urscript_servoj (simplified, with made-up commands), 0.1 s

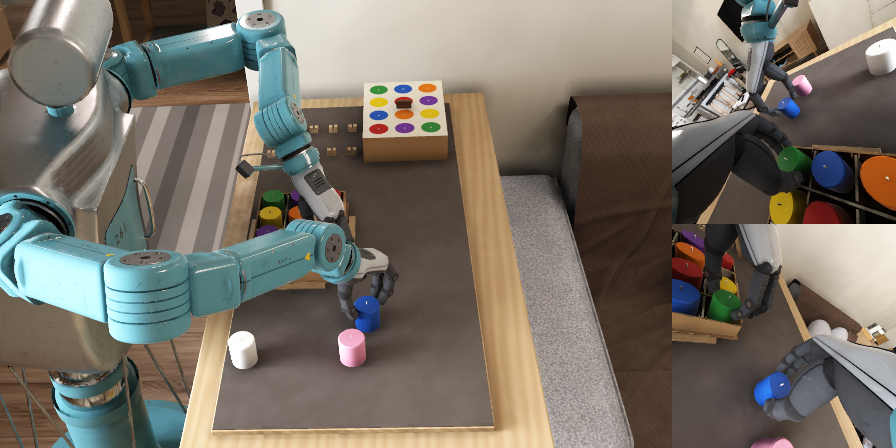R joints 124 40 -125 104 91 -32 19, 557 -134 59, 0 0 -100, 71 70 0, 41, tips 15 19 124, 24 75 125, 7 75 126. L joints 103 29 -93 113 64 -59 48, 488 -1 72, 0 -1 -100, -71 71 -1, 35, tips 15 -23 124, 24 -73 126, 7 -73 125. Torso joints 227. Base. Camera 600 -1106 997, -6 78 -62, 100 3 -6
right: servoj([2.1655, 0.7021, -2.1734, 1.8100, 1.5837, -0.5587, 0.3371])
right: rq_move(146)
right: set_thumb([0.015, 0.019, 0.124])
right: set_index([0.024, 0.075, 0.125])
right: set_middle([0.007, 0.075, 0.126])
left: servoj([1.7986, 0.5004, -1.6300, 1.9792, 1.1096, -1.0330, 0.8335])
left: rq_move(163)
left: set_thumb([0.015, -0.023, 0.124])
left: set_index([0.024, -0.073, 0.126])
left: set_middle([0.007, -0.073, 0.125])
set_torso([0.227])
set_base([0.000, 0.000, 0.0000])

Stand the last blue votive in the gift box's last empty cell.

right: servoj([2.1636, 0.7015, -2.1742, 1.8090, 1.5806, -0.5573, 0.3388])
right: rq_move(199)
right: set_thumb([0.016, 0.029, 0.123])
right: set_index([0.024, 0.069, 0.125])
right: set_middle([0.007, 0.069, 0.124])
left: servoj([1.7833, 0.4989, -1.6369, 1.9806, 1.0864, -1.0272, 0.8420])
left: rq_move(202)
left: set_thumb([0.016, -0.032, 0.122])
left: set_index([0.023, -0.069, 0.125])
left: set_middle([0.007, -0.069, 0.124])
